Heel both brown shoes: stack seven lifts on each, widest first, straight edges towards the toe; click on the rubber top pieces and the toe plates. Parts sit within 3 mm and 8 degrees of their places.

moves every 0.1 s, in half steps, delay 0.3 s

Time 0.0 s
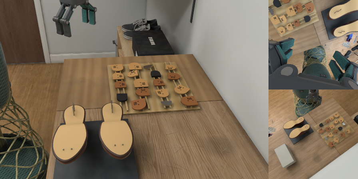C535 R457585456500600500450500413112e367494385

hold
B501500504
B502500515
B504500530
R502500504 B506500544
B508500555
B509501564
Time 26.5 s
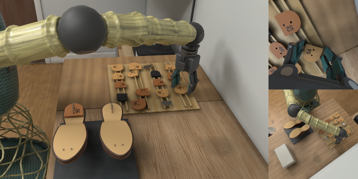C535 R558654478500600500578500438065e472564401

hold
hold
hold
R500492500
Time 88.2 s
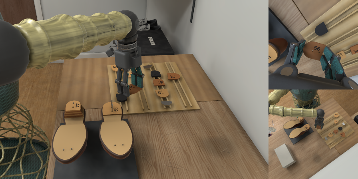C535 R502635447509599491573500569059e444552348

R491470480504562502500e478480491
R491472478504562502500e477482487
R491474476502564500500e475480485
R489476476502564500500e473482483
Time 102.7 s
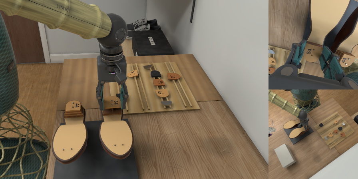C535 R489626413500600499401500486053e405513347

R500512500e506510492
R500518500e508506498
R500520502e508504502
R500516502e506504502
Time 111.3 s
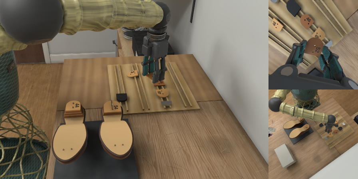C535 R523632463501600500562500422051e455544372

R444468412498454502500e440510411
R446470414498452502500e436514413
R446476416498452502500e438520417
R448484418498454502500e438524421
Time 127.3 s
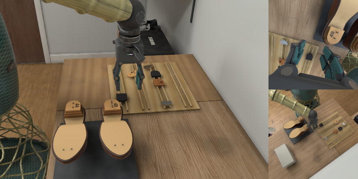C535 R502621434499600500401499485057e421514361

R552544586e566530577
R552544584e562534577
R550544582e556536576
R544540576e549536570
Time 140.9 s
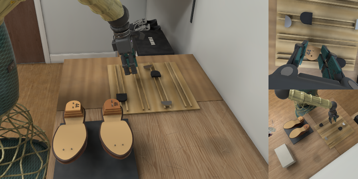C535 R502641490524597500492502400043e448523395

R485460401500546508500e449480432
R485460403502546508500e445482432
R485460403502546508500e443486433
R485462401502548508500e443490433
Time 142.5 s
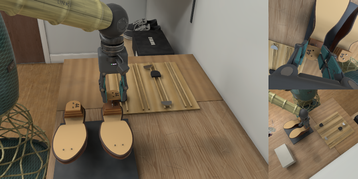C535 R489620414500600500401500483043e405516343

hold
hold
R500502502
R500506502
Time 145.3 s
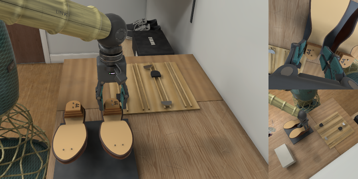C535 R488624412500600500401500485056e405518341

R525484557e536484546
R534496577e553486562
R540504590e563490573
R542514596e568494581
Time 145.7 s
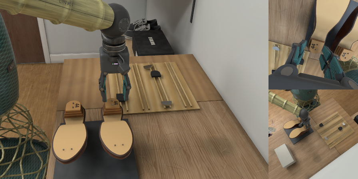C535 R491619417500600500401500485053e406516344

R543522598e570500583
R542530596e570508581
R542534594e568514581
R542538594e564518581
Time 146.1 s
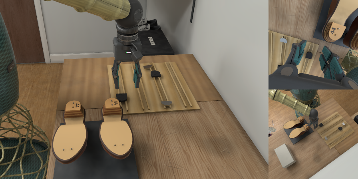C535 R500621437500600500401500485053e419513360

R542538594e562522583
R542538594e560526581
R542538592e556530582
R540538592e552532582
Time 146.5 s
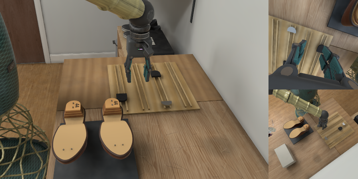C535 R510629458500600499401499485053e435516378

R540536592e548536582
R540534586e544536578
R536532578e537536570
R531526569e531534561
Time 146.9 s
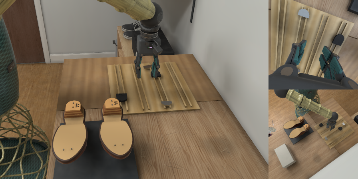C535 R519637478499600500401499485053e448522397

R527522559e524532551
R522518547e520526543
R518516537e516520533
R513510527
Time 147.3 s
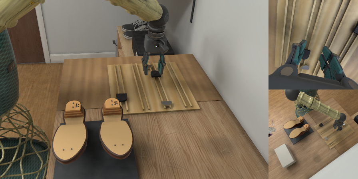C535 R527644495500600500401500485053e456531413

R507506516
R504502508
hold
R500500500
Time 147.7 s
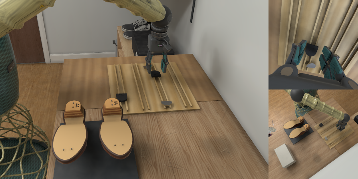C535 R531647502500600500401500485053e460535421

hold
hold
R500508502
R500516502500502500500
R500524502
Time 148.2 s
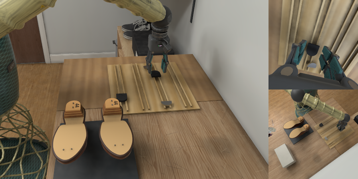C535 R531647503500600500401500485053e460536421

R500524502
R500520500
R500514500
hold
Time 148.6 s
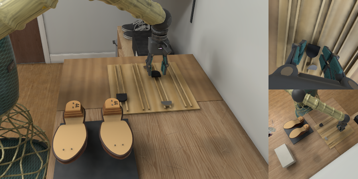C535 R531652503500600500401500486053e462538423

hold
R498498502500500500478
hold
R500500500
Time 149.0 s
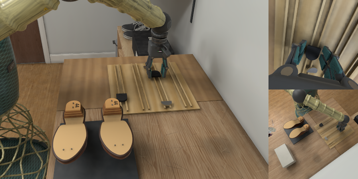C535 R531653503500600500401500486053e462538423

hold
hold
hold
R500492500e502502494
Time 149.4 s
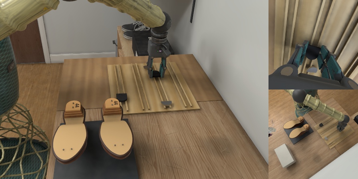C535 R531653503500600500401500486040e462538423

R500484498
R496470492
R491460484
R484458465
R475460443e475464443
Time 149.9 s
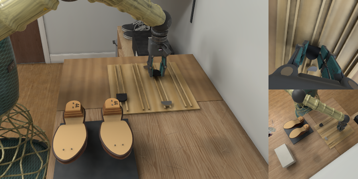C535 R531651503500600500401500486040e462538422

R467462425e471464427
R462464416e462460422
R460464412e458462422
R460464412e456464422
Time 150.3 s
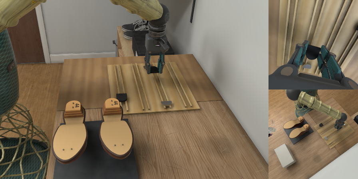C535 R526642493501600500401501486040e457531415

R460464412e454468422
R460464412e450470422
R460464412e448474422
R460464412e446478422
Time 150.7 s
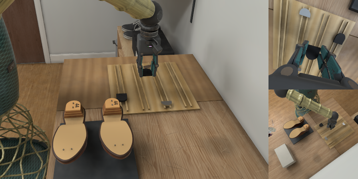C535 R517634474501600501401501486040e447522397

R460466410498498502500e442482423
R460466410e440486423
R460468412e438488423
R462472412e438492425
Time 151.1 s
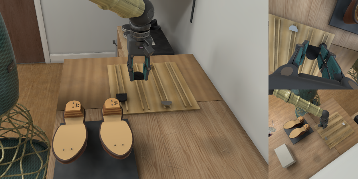C535 R507626452501600500401501485040e432515375

R464480416e441498429
R464488420e445504434
R467494427e449506440
R471498435e456508448
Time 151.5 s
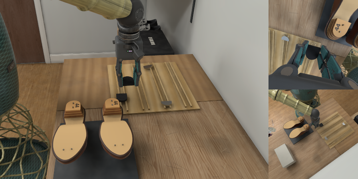C535 R499620435501600501401501485040e421513362

R477500445e462508458
R480502453e470510465
R484504465
R487506473
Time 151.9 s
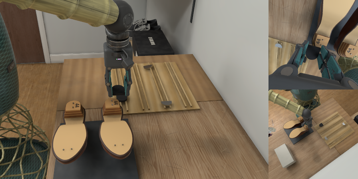C535 R492619420500600500401500485040e410515348

R493508484
R498506494
R500504498
hold
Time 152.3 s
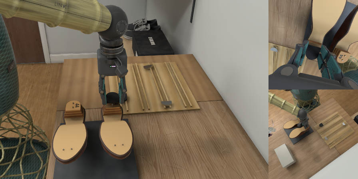C535 R489620412500600500401500485040e404517342

hold
hold
R500504502
R498508502
R498510500
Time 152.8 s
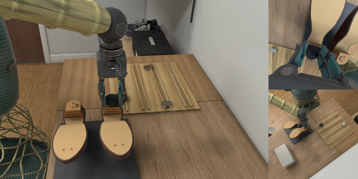C535 R489621412500600500401500485040e403517341

R500508500
R500510502
R498512502
R500520500498500500500e510506500
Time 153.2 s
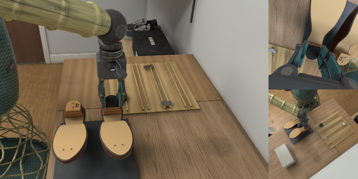C535 R488623412500600500401500485040e404517341

R500526500
R500530500498500500500
R498532500
hold
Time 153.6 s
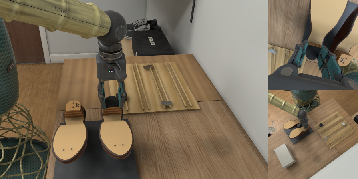C535 R488623412500600499401500485041e405517341

hold
hold
R500522500
R500510500502500502500
R500502500
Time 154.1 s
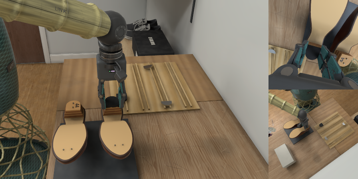C535 R489624412500600499401500485041e405517342

R500498502
R500496502
hold
hold
R500498502500500500513
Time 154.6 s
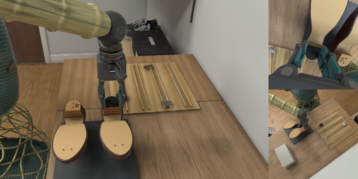C535 R489624412500600499401500485041e404517342

Re500506492
R500492502
R500488500
R500482510
R501482524
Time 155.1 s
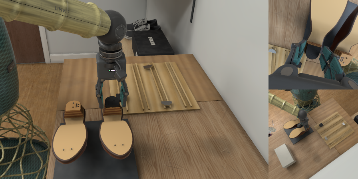C535 R489623412500600499401500485055e404517341

R504488542
R507494560e530486539
R508500578500502500500e540486550
R508508590e547482564
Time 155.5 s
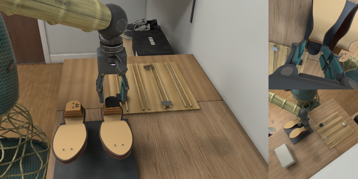C535 R489619417500600500401500485055e405515345

R508524592502502500500e551486570
R508542588502502500500e557496571
R510558578502504500500e559504567
R509564570e557510563
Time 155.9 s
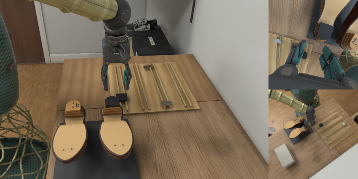C535 R491620433500600499401500486055e413512354

R505562560e553512558
R504558550500502500500e546512550
R504550542500504500500e538512544
R504542536e530512539
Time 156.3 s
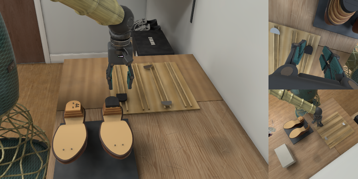C535 R493633450500600500401500488055e426512370

R501532530502502498500e523508529
R501524522502502498500e517506523
R503516514e511506516
R500510510e508506510
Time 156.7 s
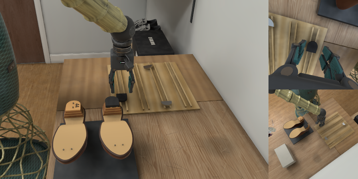C535 R494643459499600499400499490055e435515381

R500504504
hold
hold
hold
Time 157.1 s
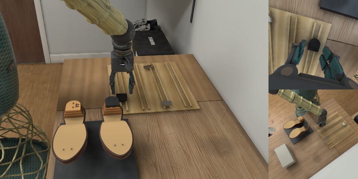C535 R494647462500600500400500491055e438516385

R498508502
R498518504500498500500
R498524502500496500500
R500526502
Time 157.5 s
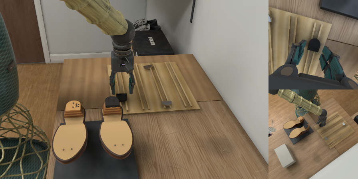C535 R494647462500600500400500491055e438516385

R498520502
R498514502
Re506508498
hold
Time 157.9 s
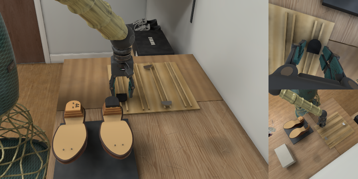C535 R494652462500600500401500489055e440518387

hold
R500500500
R500500500500500500476
hold
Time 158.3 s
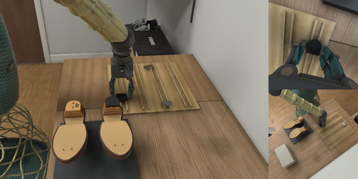C535 R494653462500600500401500489055e441519387

hold
hold
hold
hold
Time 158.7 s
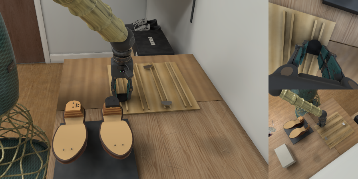C535 R494653462500600500401500489040e441519387

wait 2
R500490500
R500480500500498500500
R496466496500494500500
R493458488500488500500
R489456480500472500500e478498453
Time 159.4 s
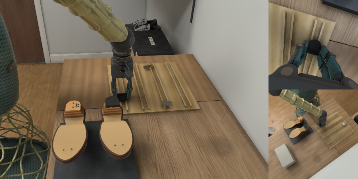C535 R494653462500600500401500489040e441518386

R483458475500456502500e481508439
R483462471500442502500e481514431
R481464471500434500500e481520429
R479464469500432500500e479524431
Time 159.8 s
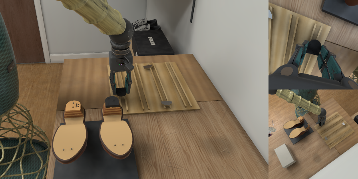C535 R492643459500600500404500473040e435517377

R481464469498432500500e479524433
R480466467498430500500e479526435
R479466469500430502500e477524439
R479466469500430502500e477526441
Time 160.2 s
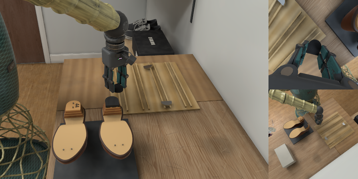C535 R488636453500600500424500435040e431520365

R481466469500432500500e477526443
R480468467500432500500e475528445
R478470465500430500500e476530447
R476476463498430502500e476532447
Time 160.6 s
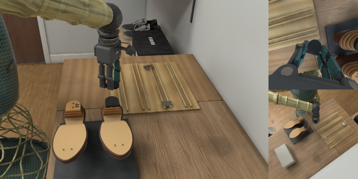C535 R483627445500600500475500403040e424527347

R474480461498432502500e476534449
R474484461500432500500e472536447
R474488457500430500500e470536447
R472494457500430500500e470540451
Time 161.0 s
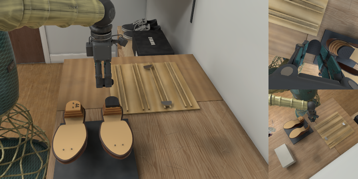C535 R478621437500600500527500404040e418534335

R472498457498432502500e470542451
R472500457498432502500e472542455
R474500457500430500500e468540455
R474500457500430500500e466542456
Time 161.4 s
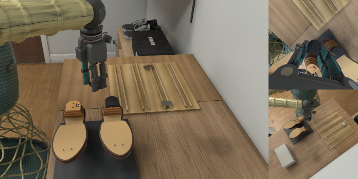C535 R472619428500600500568500427040e413541326

R472500457500432500500e464544460
R472500459498438500500e464542462
R472502459498446500500
R478504465500462502500
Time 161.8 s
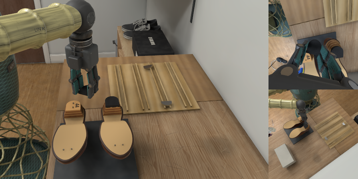C535 R466619418500600500596500471040e405551316

R483506473500480502500
R489508484498492500500
R494506492
hold
